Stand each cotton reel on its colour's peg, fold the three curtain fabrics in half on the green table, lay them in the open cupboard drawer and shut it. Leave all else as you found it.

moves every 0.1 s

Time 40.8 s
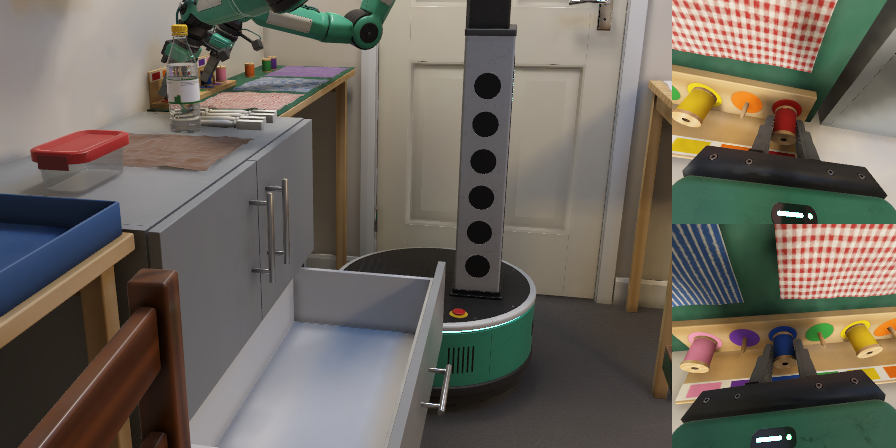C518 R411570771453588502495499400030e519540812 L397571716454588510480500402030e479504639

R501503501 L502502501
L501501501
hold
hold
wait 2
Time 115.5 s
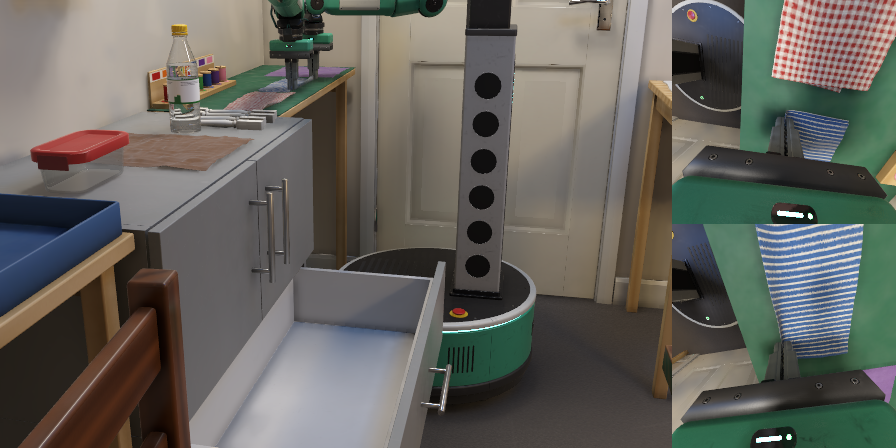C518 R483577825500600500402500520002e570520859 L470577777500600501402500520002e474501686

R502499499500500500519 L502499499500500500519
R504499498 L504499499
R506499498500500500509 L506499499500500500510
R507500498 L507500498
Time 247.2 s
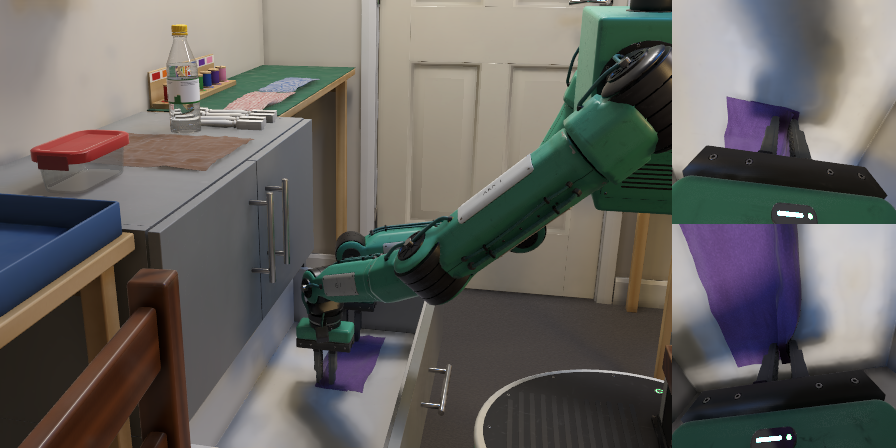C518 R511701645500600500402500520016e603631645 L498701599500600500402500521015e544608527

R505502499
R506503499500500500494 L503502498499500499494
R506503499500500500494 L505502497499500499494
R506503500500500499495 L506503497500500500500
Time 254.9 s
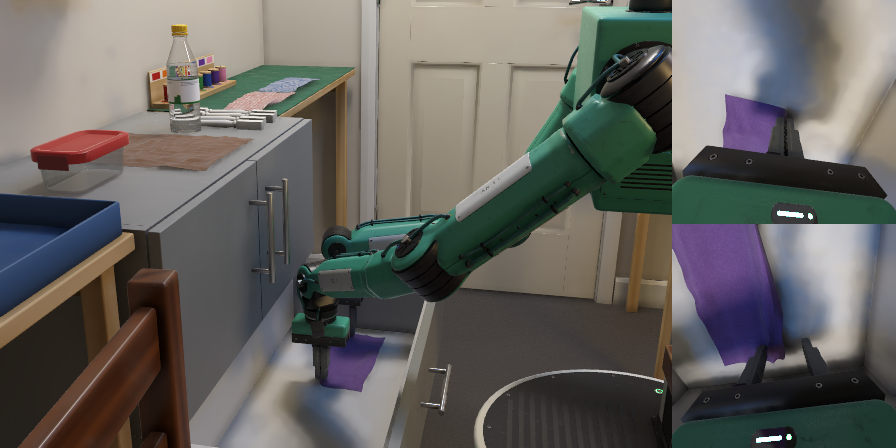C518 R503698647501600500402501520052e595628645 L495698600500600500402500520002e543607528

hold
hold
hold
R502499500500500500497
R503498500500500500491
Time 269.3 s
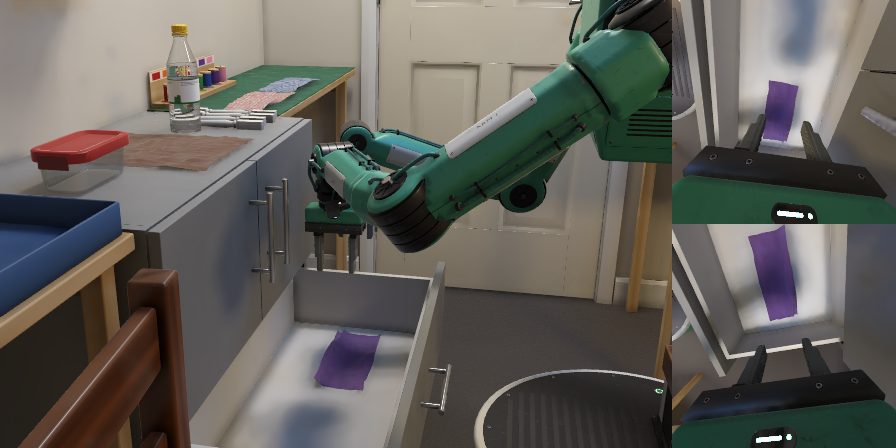C518 R513637646500600500402500520052e603608650 L503637598500600500402500521052e533578509

R501479500e499479500 L500480500e500480501
R501480500e499479500 L500480499e501480501
R501478499e498478500 L501478499e500480500
R500478499e498479500 L501479499e500480500
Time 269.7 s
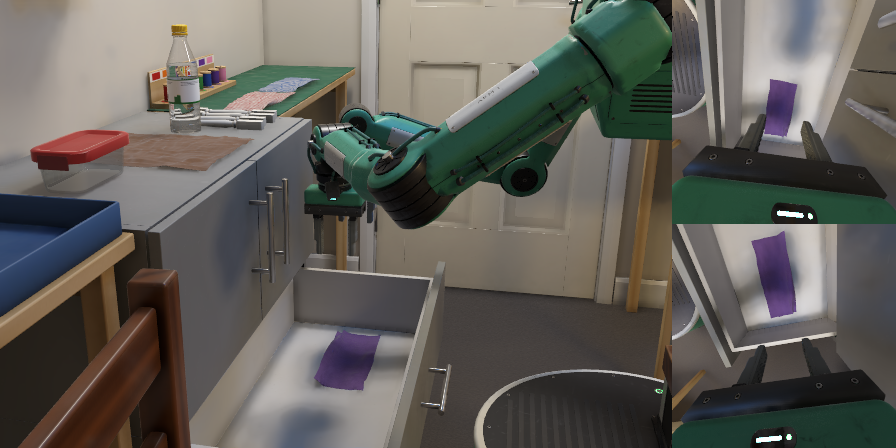C518 R513628646500600500402500520052e603599650 L503628598500600500402500521052e533569509

R500480500e498480500 L501480500e500480501
R500481500e499480500 L500480500e500480501
R501478499e498479500 L500478500e500480501
R501478499e499479500 L501478499e500480500
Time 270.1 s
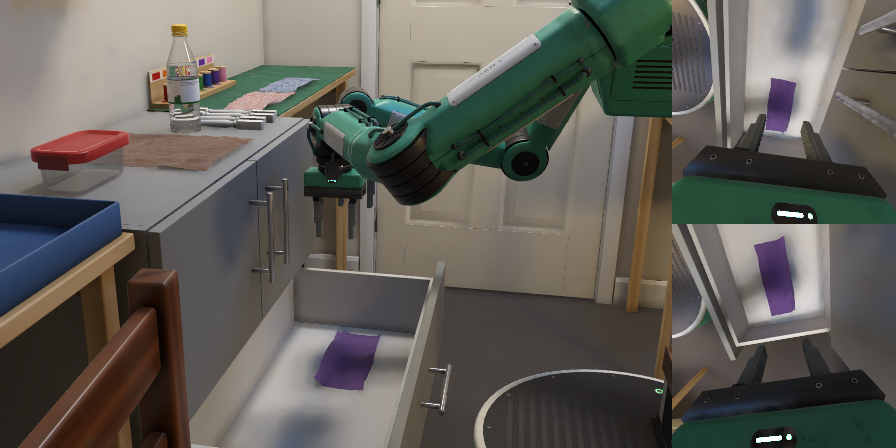C518 R513620646500600500402500520052e603591650 L503619598500600500402500521052e533561509

R501479500e499479500 L501479499e500480500
R501479500e499479499 L501480499e500480501
R501479499e498479499 L501480500e500480501
R500479499e498479500 L501479500e500480501
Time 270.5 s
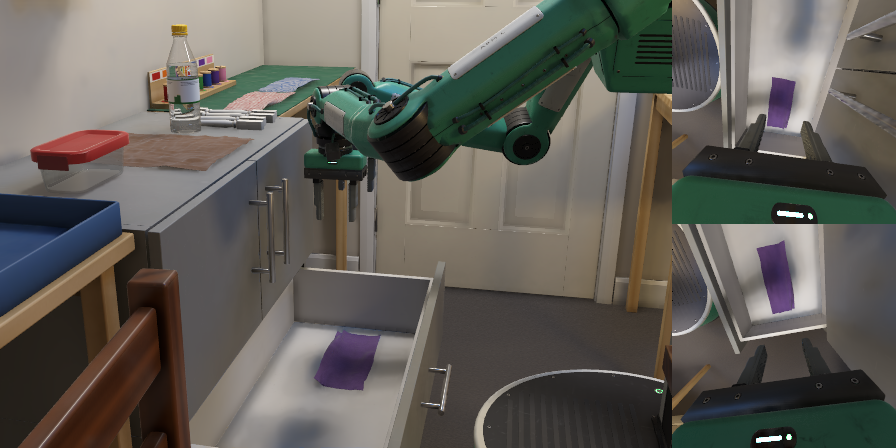C518 R513611646500600500402500520052e603582650 L503611598500600500402500521052e533552509

R500480500e498479500 L500479500e500480501
R501479500e498479500 L500479499e500480501
R501479499e499479500 L501480499e500480501
R501478499e498479500 L501478499e500479501
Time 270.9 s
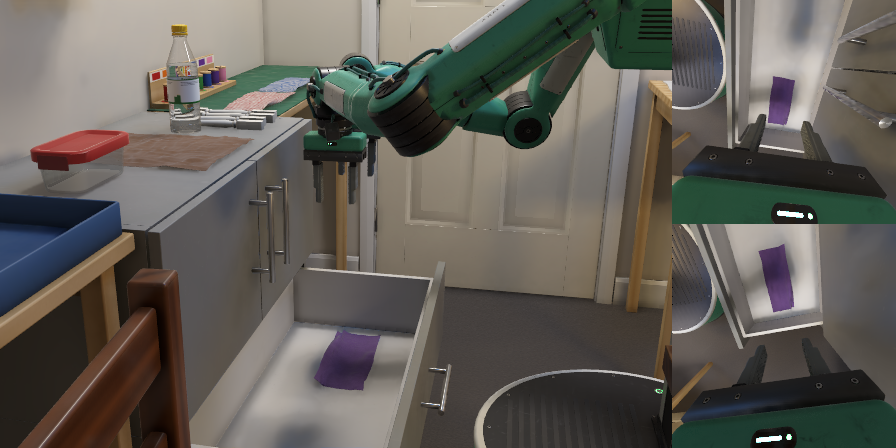C518 R513602646500600500402500520052e603573650 L503602598500600500402500521052e533543509

R501478499e498479500 L501478500e500479501
R501479500e498479500 L500479500e500480501
R500479500e498479500 L500479499e500480501
R500479499e498479500 L501479499e500480501
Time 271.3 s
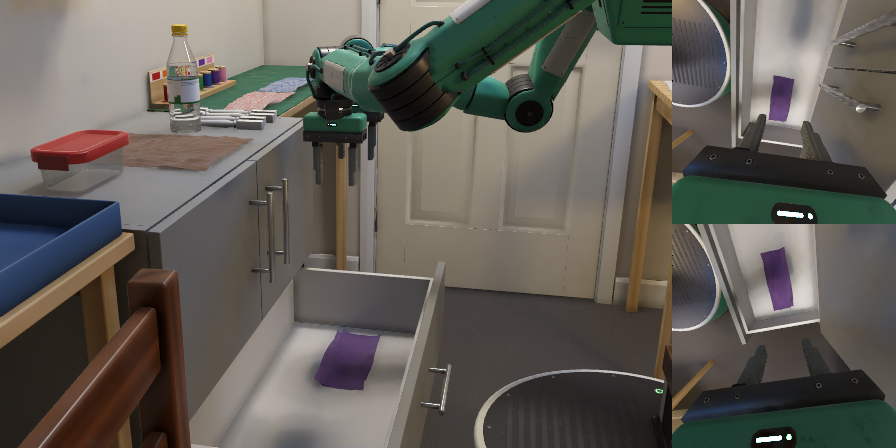C518 R513593646500600500402500520052e603564650 L503593598500600500402500521052e533534509

R501478499e498479500 L501478499e500480501
R501480499e499479499 L501480500e500480501
R501480500e498479499 L501480500e500479501
R501478499e498479500 L501478499e500479501
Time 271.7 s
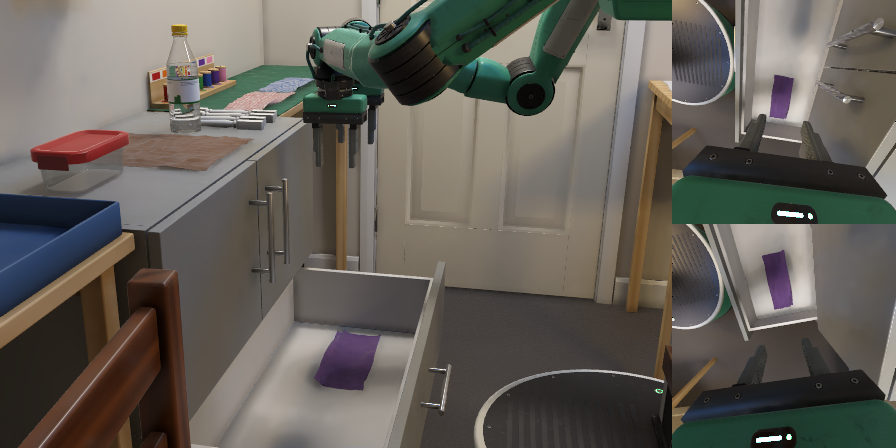C518 R513585646500600500402500520052e603556650 L503585598500600500402500521052e533526509

R501478499e498479500 L500478499e500480501
R500479500e498479500 L500480499e500480501
R500480500e498479500 L501480500e500480501
R501478499e498479500 L501478500e500480501
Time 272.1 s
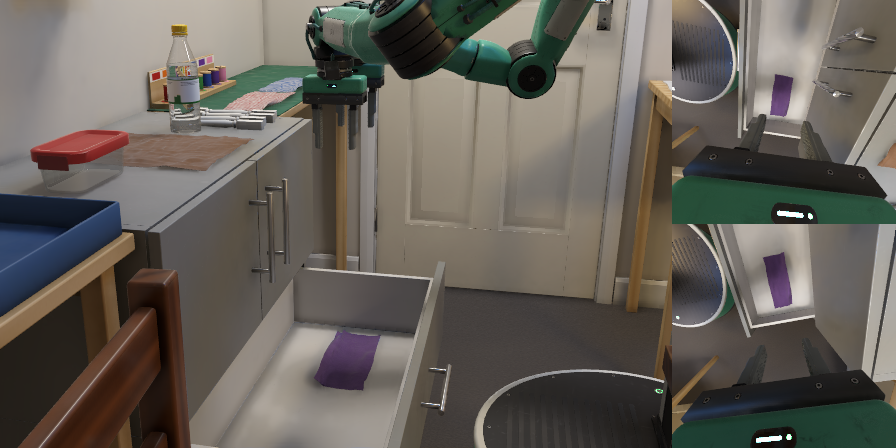C518 R513576646500600500402500520052e603547650 L503576598500600500402500521052e533517509

R501479499e498479500 L501479499e500480501
R501480499e498479500 L501480499e500480501
R501479499e498479500 L501479499e500480501
R501480500e498479500 L501480500e500480501
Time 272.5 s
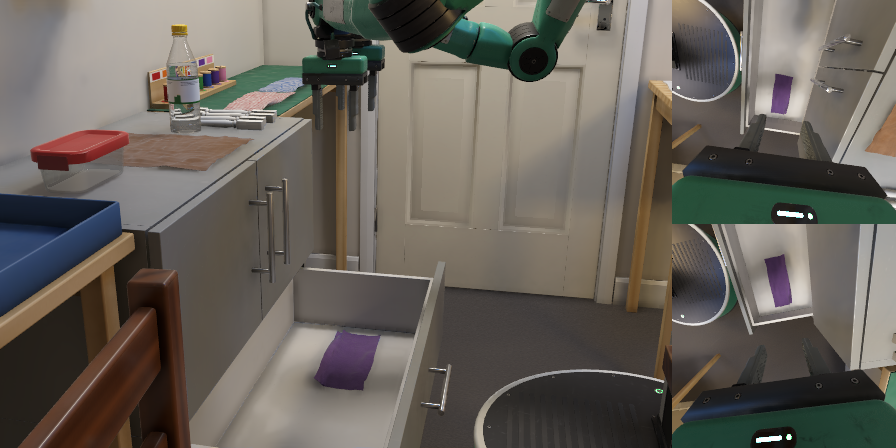C518 R513567646500600500402500520052e603538650 L503567598500600500402500521052e533508509

R501483500e499479500 L501483499e501481501
R501486499e499481499 L501486499e501483502
R501489499e499486499 L501489499e501487502
R501493499e498492500 L500493499e500493501
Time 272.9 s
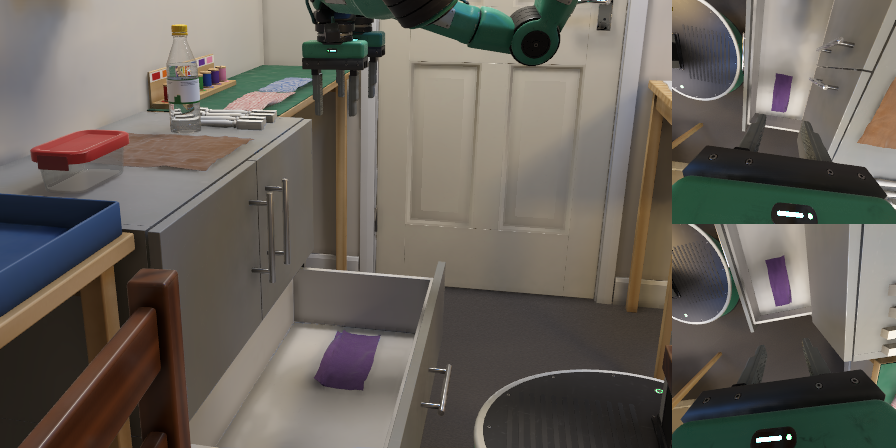C518 R513561646500600500402500520052e604531650 L503561598500600500402500521052e533501509

L500496499
hold
hold
hold
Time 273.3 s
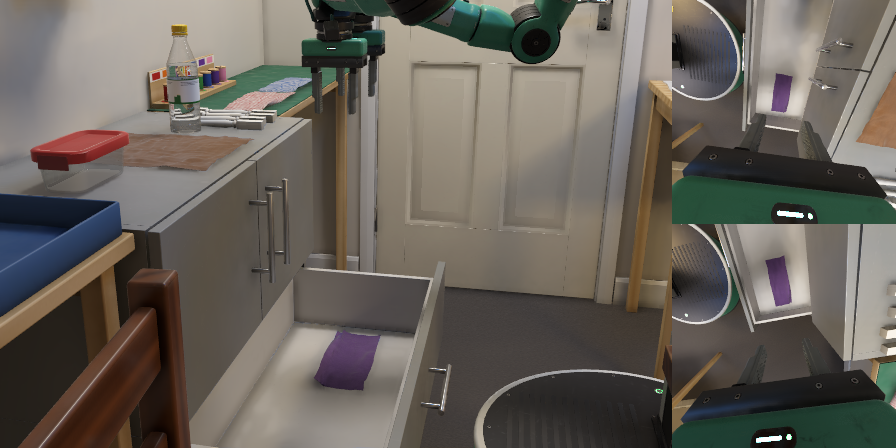C518 R513561646500600500402500520052e604530650 L503561598500600500402500521052e533501509

B500498500
B500492500
B501482500
R501499502 L502499502500500501500 B501471500
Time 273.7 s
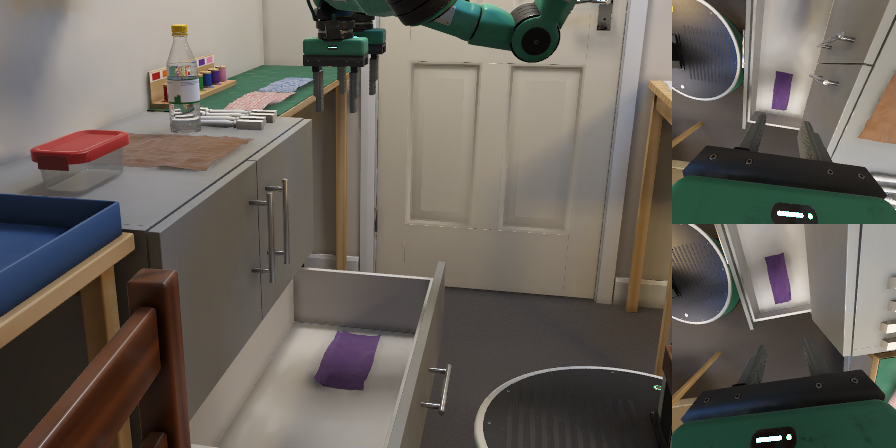C518 R514560650500600501402500520052e604530654 L504560602500600500402500521052e534501513

R501499503499500500500 B501461501
B501453501
B502446500
R501499500 B502440500
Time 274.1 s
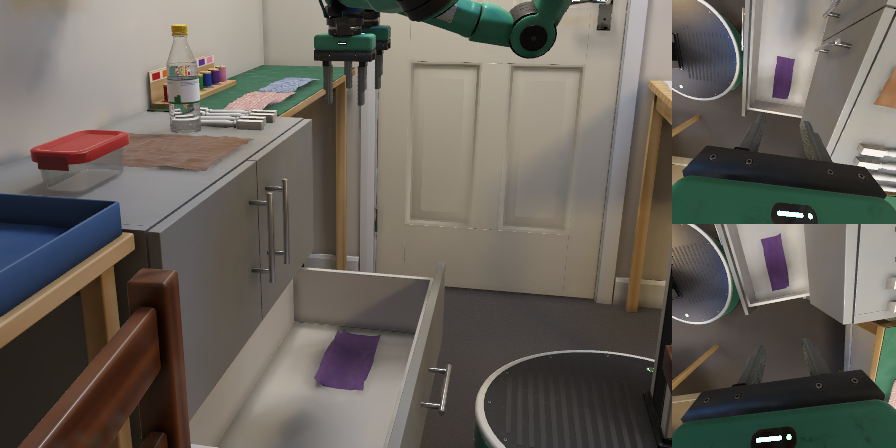C518 R518560672500600500402500520052e608530673 L508560623500600500402500521052e538501532

B502435500
B502433500
B502433500
B502434501
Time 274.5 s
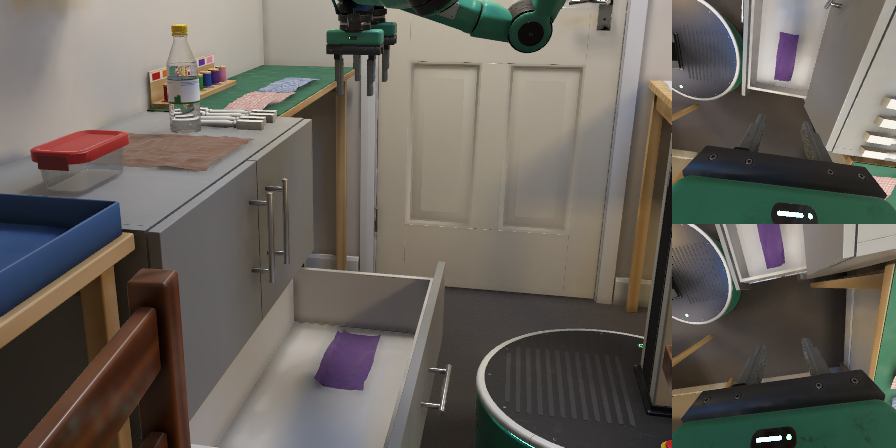C518 R523561701500600500402500520052e613530701 L513560652500600500402500520052e543501560

B502436501
B502441500
B502448500
B501455500
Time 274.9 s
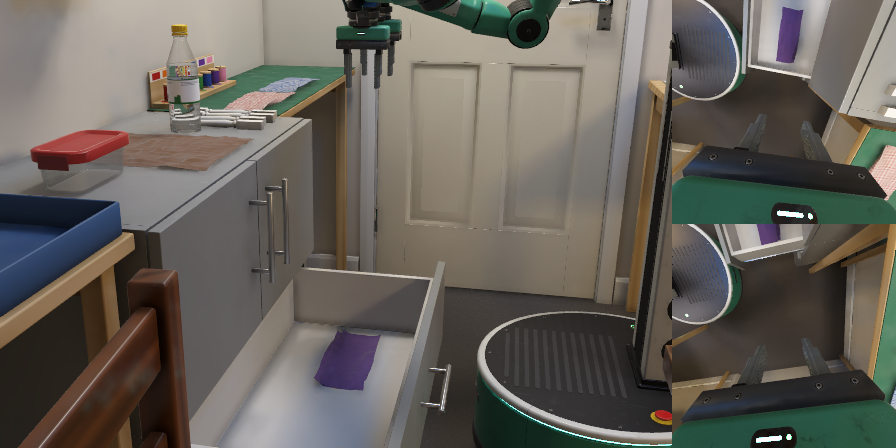C518 R527561725500600499402500520052e617530727 L517560677500600500402500520052e547501585

B501464500
B501474500
B501485500
B501493500
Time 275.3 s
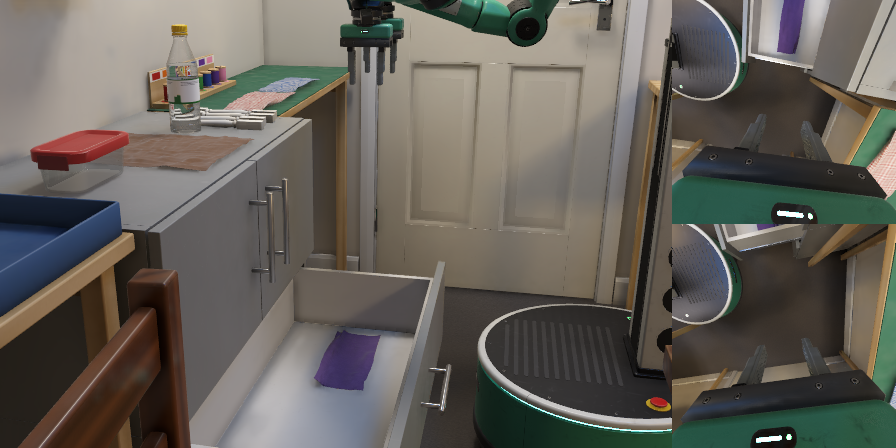C518 R529561735500600500402500520052e619530738 L519560686500600500402500520052e549501597

B504494500
B510486500
B516476500
B522467500
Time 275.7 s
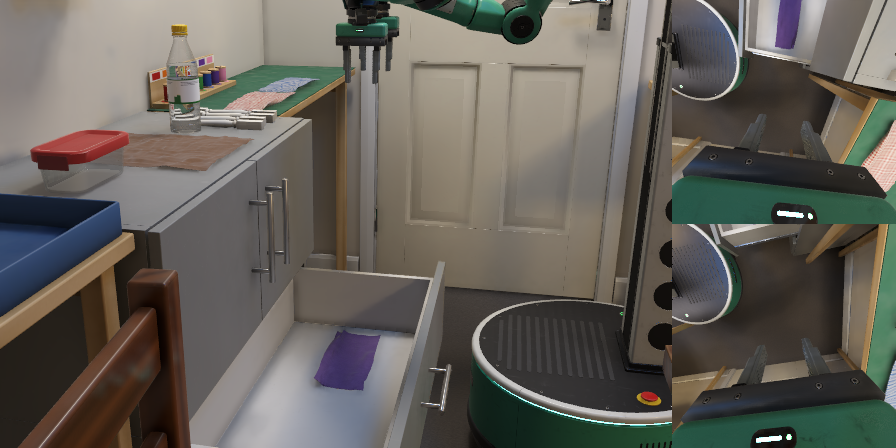C518 R525560742500600500402500520052e616530745 L516560693500600500402500520052e547501604

B528460500
B532454500
B535450500
B537447500
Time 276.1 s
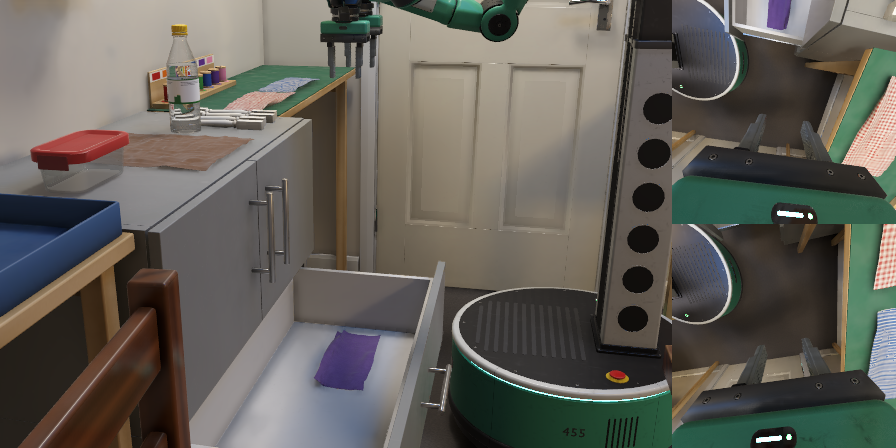C518 R515560765500600500402500520052e607530767 L506560717500600500402500520052e537501625

B538445500
L501499500 B537445500
B536448500
B534452500
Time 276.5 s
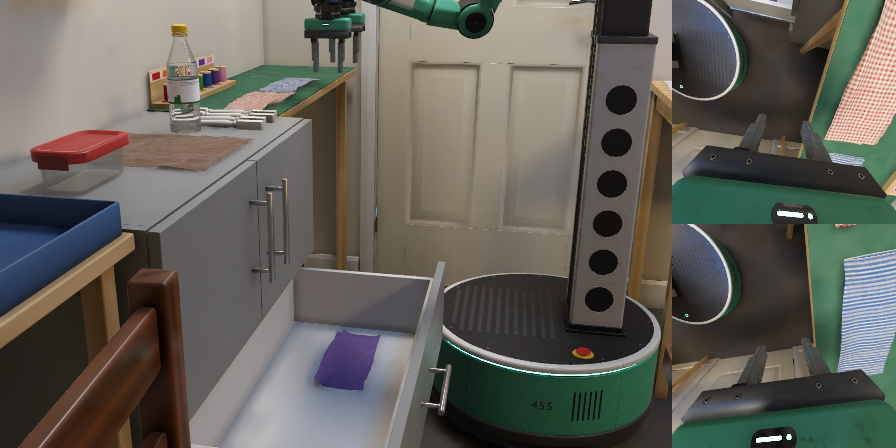C518 R505561792500600500402500520052e596530793 L495560744500600500402500520052e526501652

B530457500
B525463500
B520470500
B515479500
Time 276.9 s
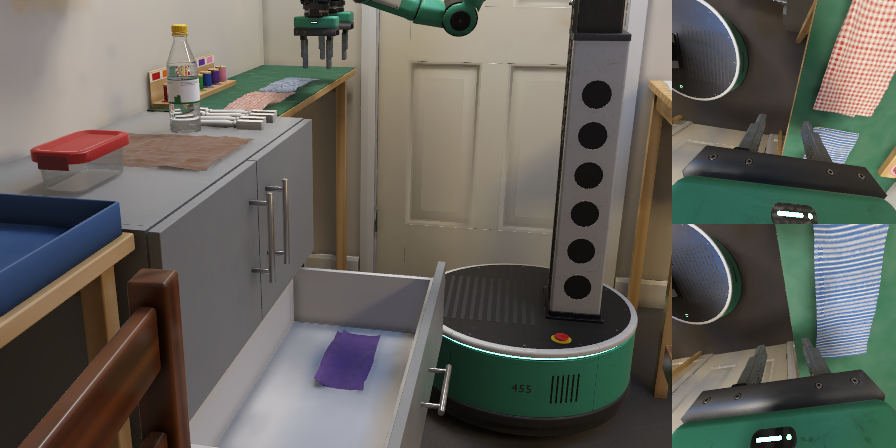C518 R498561809500600500402500520052e588530811 L488560760500600500402500520052e519501670

B508488500
B505495499
B512495500
B525490500
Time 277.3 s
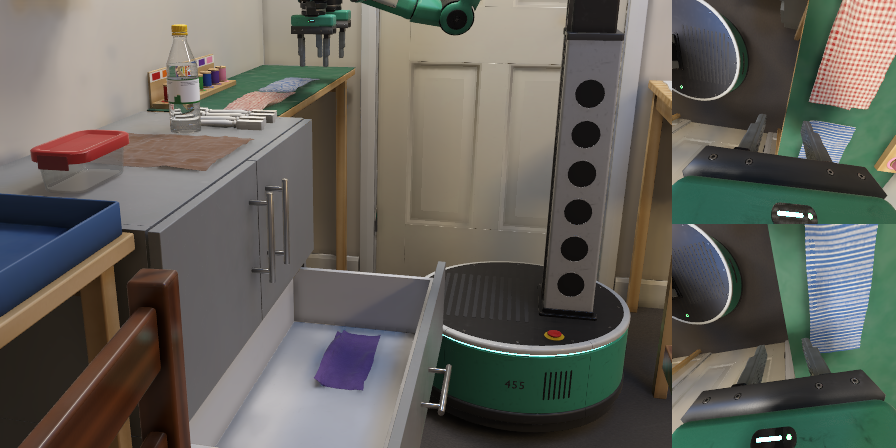C518 R495559811500600500402500520052e585530816 L485559763499600500402499520052e515501674

B534485500
B534484500
B526487500
B512494500
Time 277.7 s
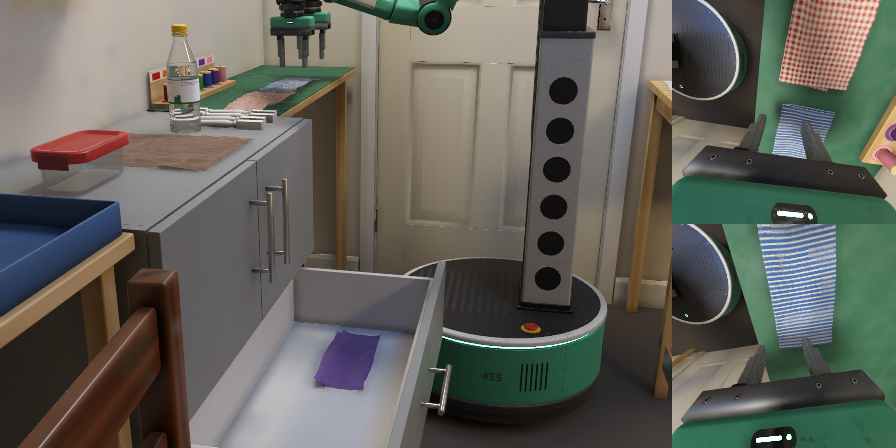C518 R481562822501600499402501520052e573530825 L471561774500600499402500520052e503501684

hold
hold
hold
hold
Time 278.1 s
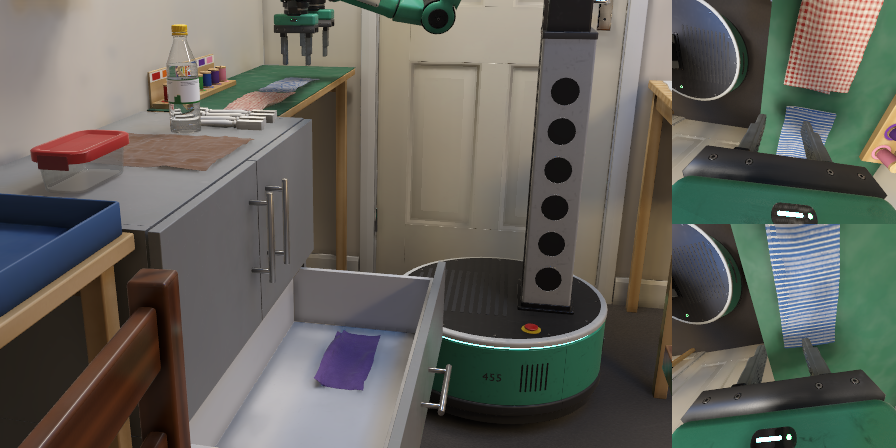C518 R484560820500600500402500520052e573530825 L474560772499600500402499520052e503501683

hold
hold
hold
hold
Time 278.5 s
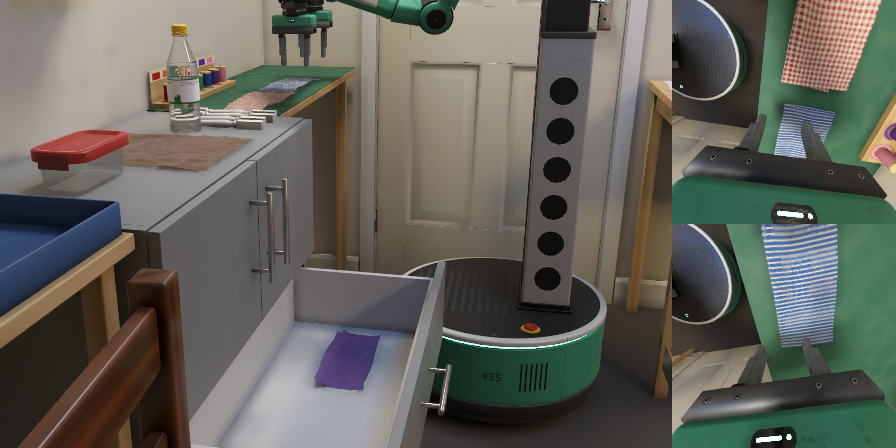C518 R483560821500600500402500520052e573530825 L473560772500600500402500520052e503501684

hold
R500502501 L499502501
R499505502 L498505503
R499508503500500501500 L498508504500500501500
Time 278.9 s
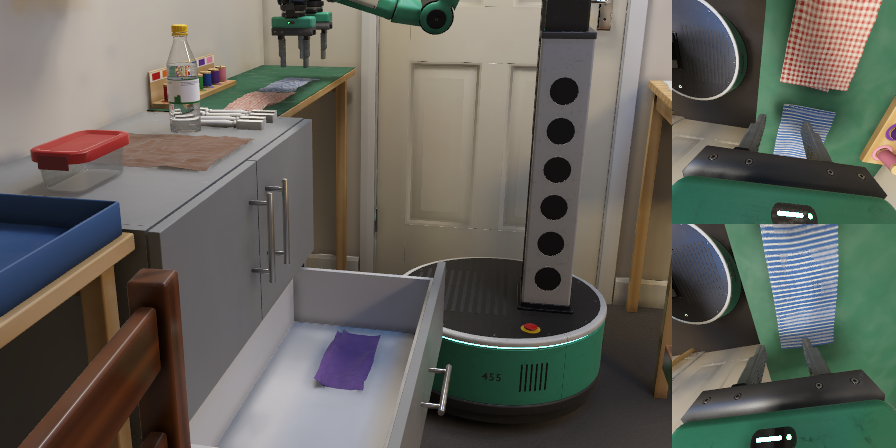C518 R482562821500600500402500520052e573530825 L472562773500600500402500520052e503501685

R499510503501500502500 L497510505
R499513504501500502500 L496513507501500502500
R499516505500500502500 L494515507
R499518504500500502500 L494517506
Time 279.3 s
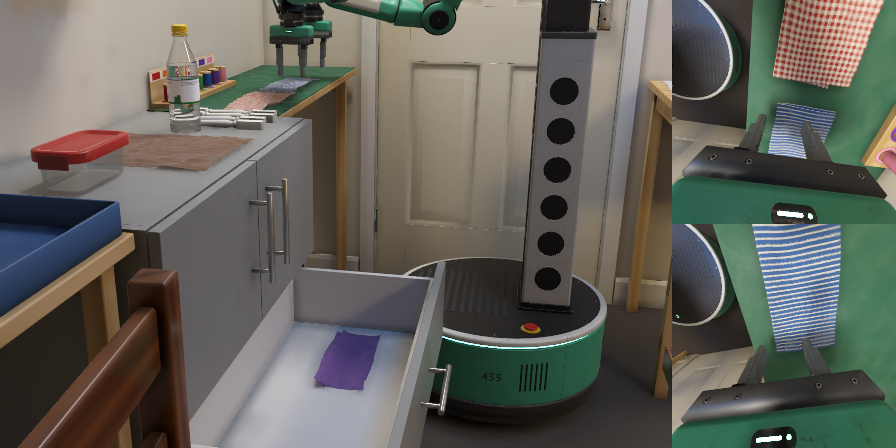C518 R481569823497600500402497520052e575531825 L469568776498600500402498520052e505502689

R499518503 L496517506501500501500
R499515501 L499516503
R500512500 L500513500500500501500
R501509499 L501510499
